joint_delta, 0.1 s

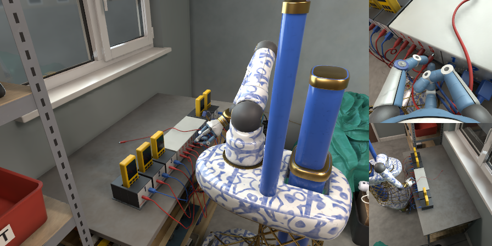R joints 90 56 23 122 46 45 -23, 342 -184 810, 60 59 -54, 19 -76 -62, 12, tips 0 -14 145, -18 -10 95, -5 5 145. Torso joints 529. Base. Camera -129 816 1501, 42 -78 -47, -89 -46 -4

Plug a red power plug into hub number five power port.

R496510502489496508498488t500512494i500500500m507483491 B500500500
